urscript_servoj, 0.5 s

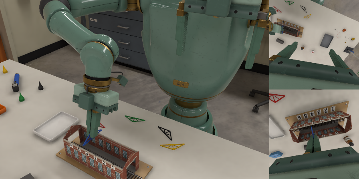R joints 102 27 -100 94 102 -91 103, 570 -107 102, 27 -1 -96, 10 100 1, 1. L joints 131 26 -97 73 162 -131 96, 543 161 365, 0 0 -100, 0 100 0, 110. Torso joints 269. Camera 984 230 550, -76 -39 -52, -46 89 0
servoj([1.7716, 0.4628, -1.7370, 1.6402, 1.7784, -1.5822, 1.7982]) # right
rq_move(252) # right
servoj([2.2875, 0.4515, -1.6982, 1.2805, 2.8311, -2.2786, 1.6773]) # left
rq_move(0) # left
set_torso([0.269])

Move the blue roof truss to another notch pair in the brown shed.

servoj([1.7694, 0.5945, -1.7381, 1.7202, 1.7597, -1.5753, 1.7483]) # right
rq_move(255) # right
